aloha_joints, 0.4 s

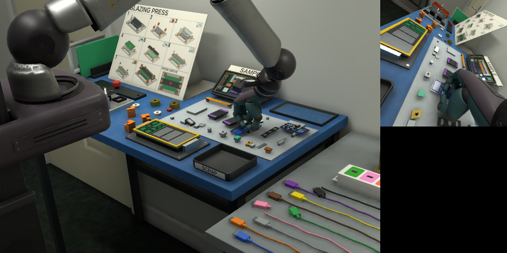R joints 18 69 3 75 -137 -53 50, 566 -35 8, -3 -1 -100, 14 99 -1, 1, tips 17 35 105, 18 58 107, 7 44 72, -10 40 64, -21 39 58. Torso joints 761. Base. Camera -308 -952 617, 54 73 -42, 78 -63 -8
[0.312, 1.197, 0.046, 1.316, -2.387, -0.925, 0.872, 0.01, 0.017, 0.035, 0.105, 0.018, 0.058, 0.107, 0.007, 0.044, 0.072, -0.010, 0.040, 0.064, -0.021, 0.039, 0.058, 0.761, 0.000, 0.000, 0.000]

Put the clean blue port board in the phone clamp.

[0.310, 1.161, 0.044, 1.354, -2.391, -0.931, 0.864, 0.00, 0.018, 0.040, 0.103, 0.020, 0.053, 0.106, 0.007, 0.044, 0.067, -0.010, 0.040, 0.060, -0.021, 0.039, 0.055, 0.761, 0.000, 0.000, 0.000]
